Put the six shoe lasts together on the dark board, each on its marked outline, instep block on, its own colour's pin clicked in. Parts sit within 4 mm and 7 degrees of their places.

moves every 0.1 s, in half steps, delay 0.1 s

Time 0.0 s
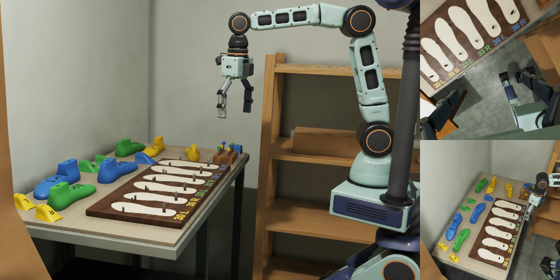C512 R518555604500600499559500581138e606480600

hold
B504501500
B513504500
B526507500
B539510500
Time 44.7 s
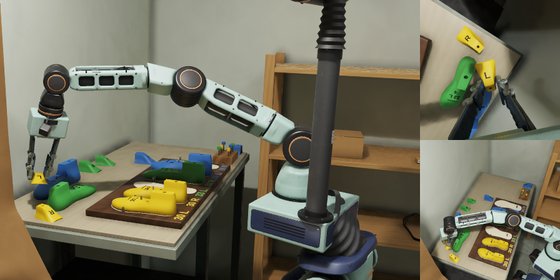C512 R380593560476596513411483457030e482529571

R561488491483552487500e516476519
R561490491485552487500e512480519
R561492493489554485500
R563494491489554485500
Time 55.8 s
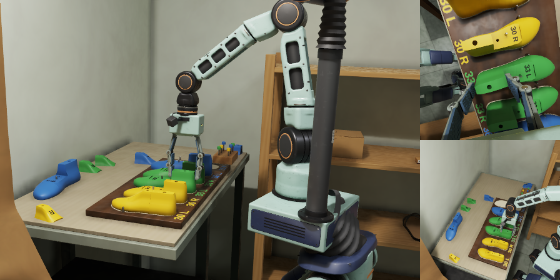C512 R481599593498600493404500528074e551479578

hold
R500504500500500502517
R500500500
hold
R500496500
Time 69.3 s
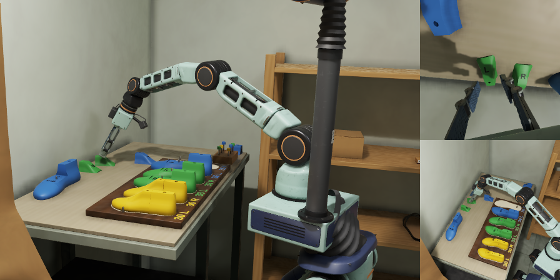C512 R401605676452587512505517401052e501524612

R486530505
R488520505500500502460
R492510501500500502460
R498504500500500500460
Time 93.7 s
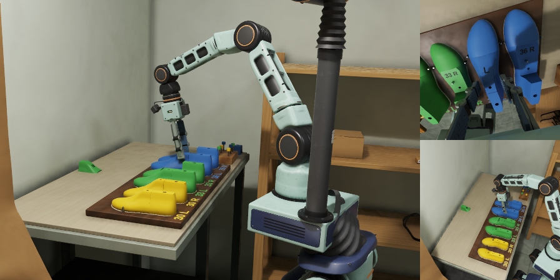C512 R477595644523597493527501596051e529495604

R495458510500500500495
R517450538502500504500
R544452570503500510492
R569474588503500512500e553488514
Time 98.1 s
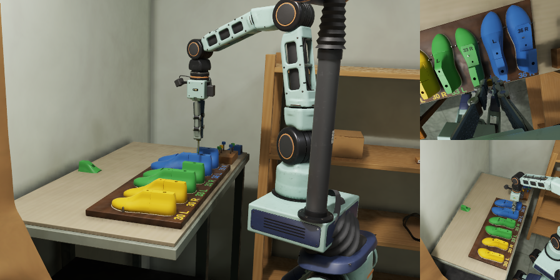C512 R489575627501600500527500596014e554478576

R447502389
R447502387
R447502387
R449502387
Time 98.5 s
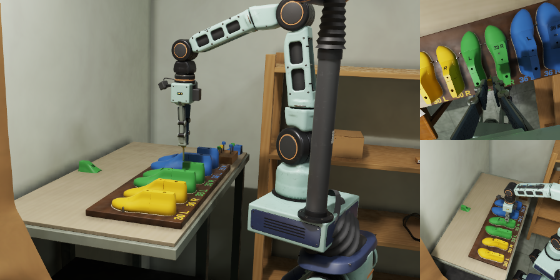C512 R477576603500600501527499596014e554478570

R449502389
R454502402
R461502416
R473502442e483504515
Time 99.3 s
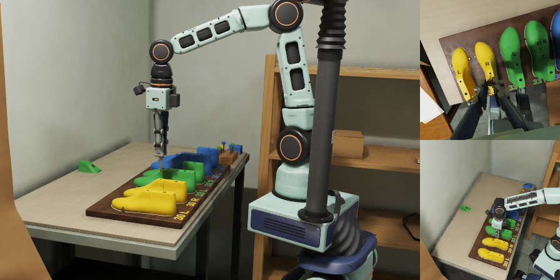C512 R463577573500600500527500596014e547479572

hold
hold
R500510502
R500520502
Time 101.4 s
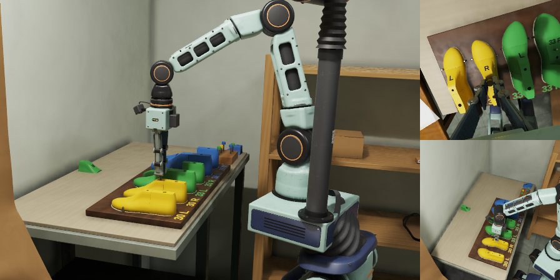C512 R463592573500600500527500596014e542481576

R500528500
R500520500
hold
hold
R500508500
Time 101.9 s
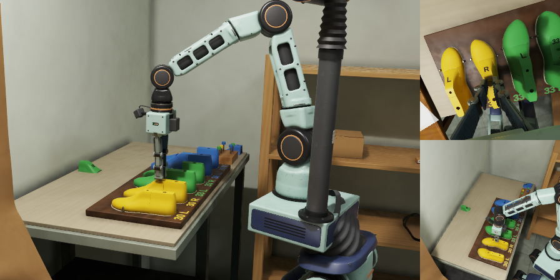C512 R463594573500600500527500596014e540481577

R500498500
hold
R500496500
hold
hold
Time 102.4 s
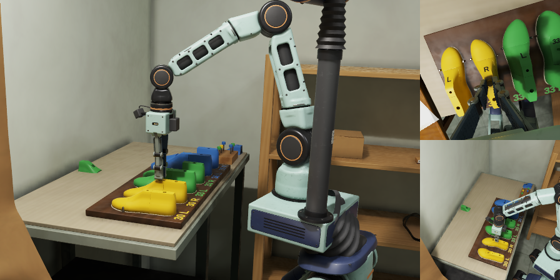C512 R463594573500600500527500596014e541481577

R500500500500500500513
hold
hold
R500498500
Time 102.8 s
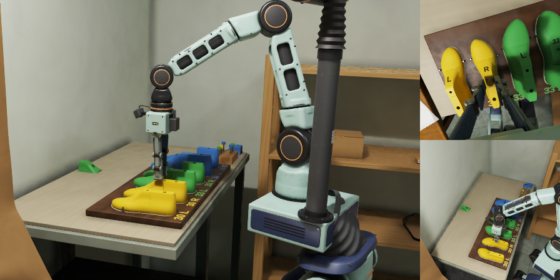C512 R463594573500600500527500596027e541481577

R500494500
R500488500500502500500
R498476502502510502500
R495464508502520504503
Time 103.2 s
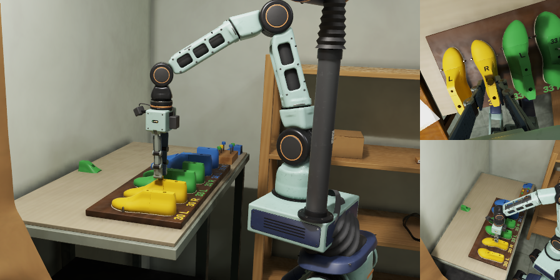C512 R463592573500600500528500596027e541481577

R484462521500536506500
R469468538499548508504
R458482547499554508500
R456496551499554508500
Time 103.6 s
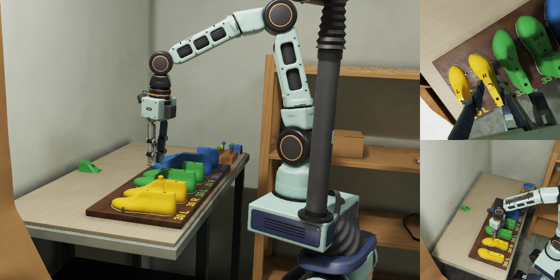C512 R458584579495600501555502584032e544480575

R454504552499556510500
R456508553497556510503
R456510553497556512500
R456512551497554512500
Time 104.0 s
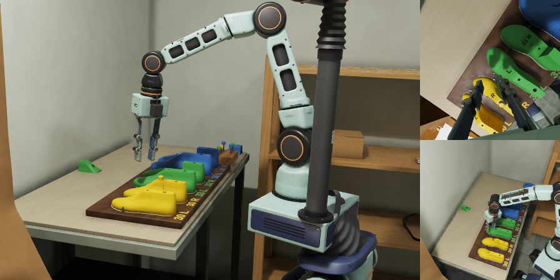C512 R449585591489599503584508553035e538482580

R456512549495554512500
R456512551493554511503
R456512551493552511500
R456512551493554511500
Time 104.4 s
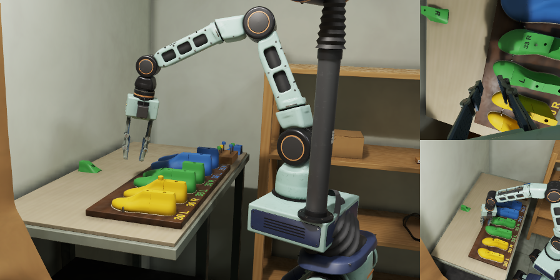C512 R439588602483598504598516514038e532485584

R456512553493554513500e474516522
R456512551493554513503e474518522
R456512551491554513500
R456514549489554513500
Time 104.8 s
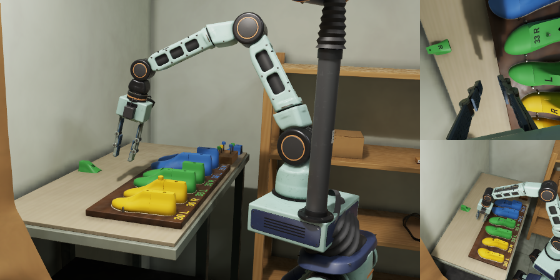C512 R429591614477597506593524472041e526489589

R456512551489552513500
R458512551487552513503
R456512551487552515500
R456512551487552515500
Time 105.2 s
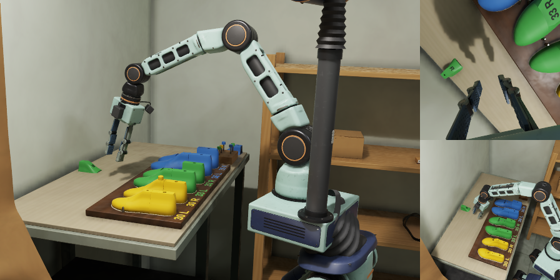C512 R420593625471595508572527436044e519495592

R456512551485552513500
R456514553485552515504
R456514551485550515500
R456512551483552515500
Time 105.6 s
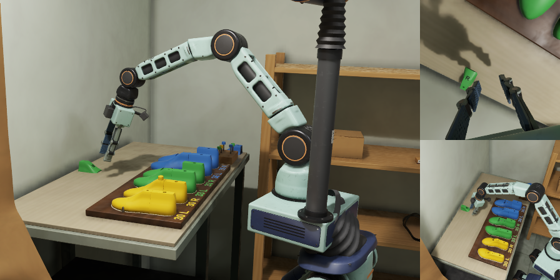C512 R410596636465593510538524411048e512501596

R456512551483552515500
R456512551481550516503
R456512549481548516500
R458512551481548514500
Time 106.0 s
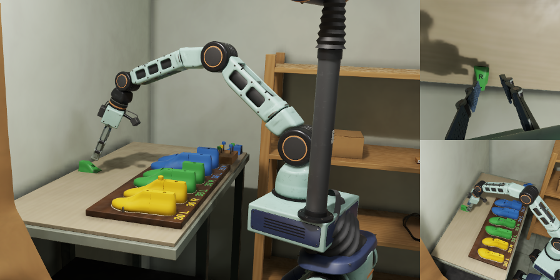C512 R400599647459591511499511401051e504509599

R467510537485538513500
R478506526489526509500
R489502513496512506500
hold
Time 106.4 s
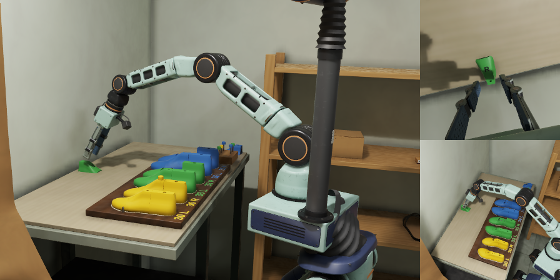C512 R394601655455589512473500404051e499518603

hold
hold
R494514501
R488528505500502500500
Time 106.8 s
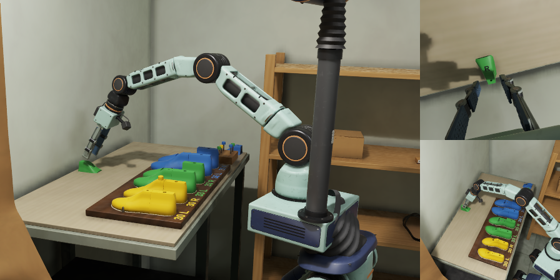C512 R394601655455588513473500404051e499518603

R483536507
R482536504
R484530505
R490522503500500500460
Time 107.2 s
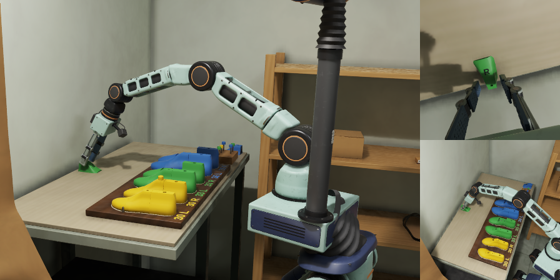C512 R390609656455588513472500404051e496524604

R496510502500500500460
R496504500500500500460
R498502500500500500462
hold
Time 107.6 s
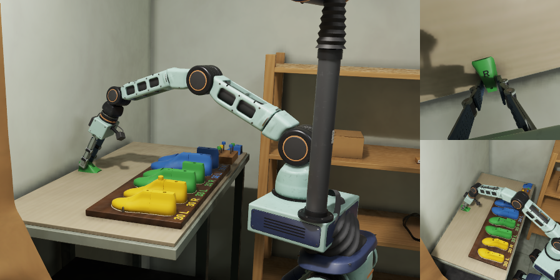C512 R389611657455588513472500404032e494527605

hold
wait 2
R500498500
R502484500502496498500
R504468498504490496500
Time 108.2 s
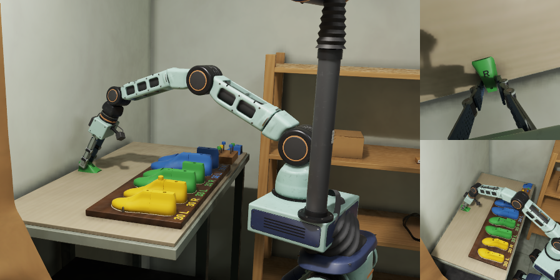C512 R389611657455588513472500404031e494527604

R519460492511476489500
R533464487516460481500e514478503
R542474483516452479500
R545482484514452479500
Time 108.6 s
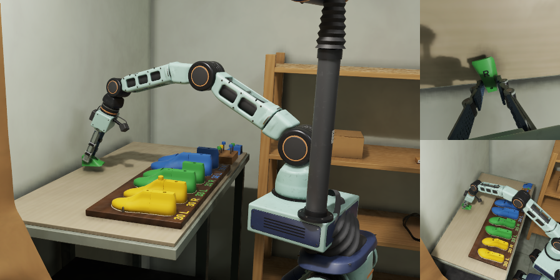C512 R393604655460591512491509401031e496523604

R550486480512452477500
R550488480512452479500
R550492480510450479500
R550490480508450479500
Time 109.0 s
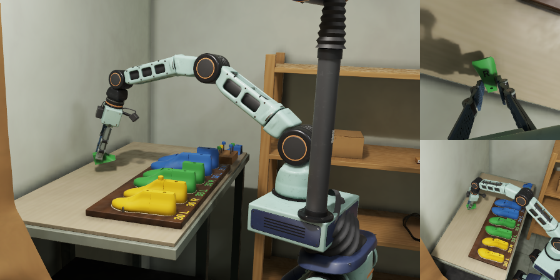C512 R403600651471595509529517406031e500518604

R550490480508450481500
R550490480506448480500
R550490478504448480500
R548492480501450482500
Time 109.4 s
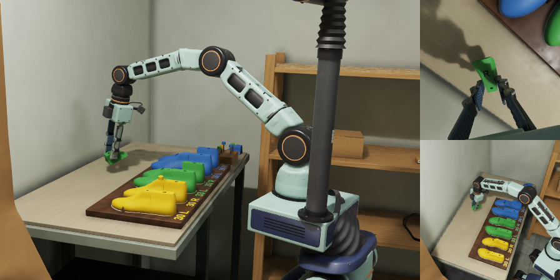C512 R414598646483598505566515426031e503513603

R550490480501448482500
R550490480499446482500
R548490480497448482500
R550490480496448482500
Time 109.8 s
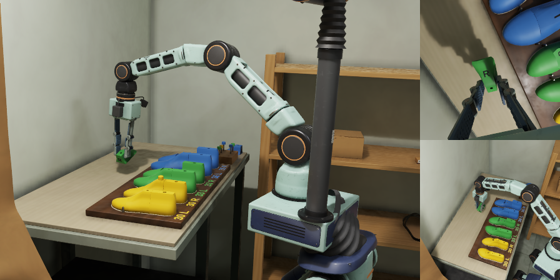C512 R425596641494600502590506458031e507509603

R550490480493448483500e515492509
R548492480493448483500e515492509
R548490480491448485500
R548490478489450485500
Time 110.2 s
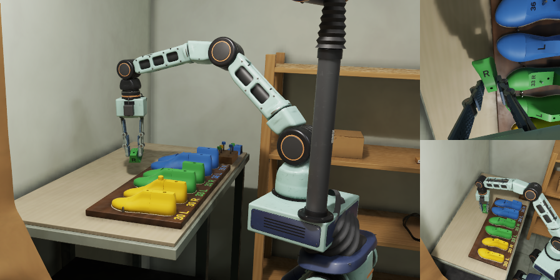C512 R436594637507600498600493497031e510507604

R550490480489448485500
R550492480487448485500
R550490480485450485500
R550490482483450487500
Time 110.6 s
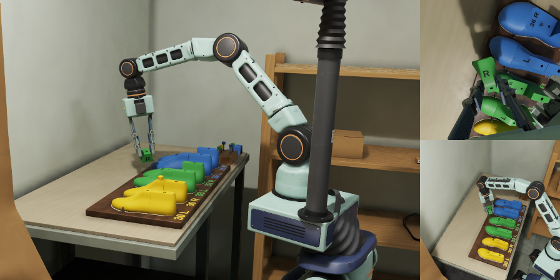C512 R446592632518598495592485536031e513504604

R548490480481450486500
R550490480481450486500
R550490480479450488500
R548490480477450488500
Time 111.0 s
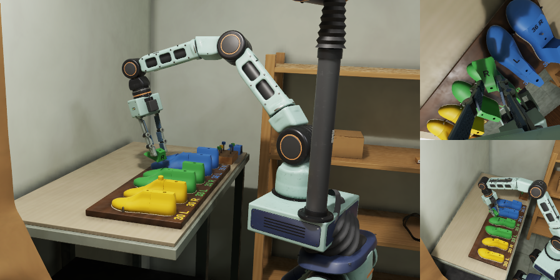C512 R457590628531595491570484570031e517502605

R548490480477452488500
R546490480475454490500e515498511
R539492485479464492500e513500511
R525494490487478493500e507500507
